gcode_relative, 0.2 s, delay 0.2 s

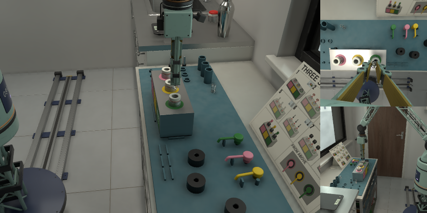R 734 -286 226, 1 1 -100, -32 -95 -1, 19. Base. Camera 413 -1088 716, 26 77 -58, 95 -31 0

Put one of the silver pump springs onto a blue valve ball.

G91 G1 X-0.3 Y0.1 Z-2.4 A0.0 B0.0 C0.0 S0.0
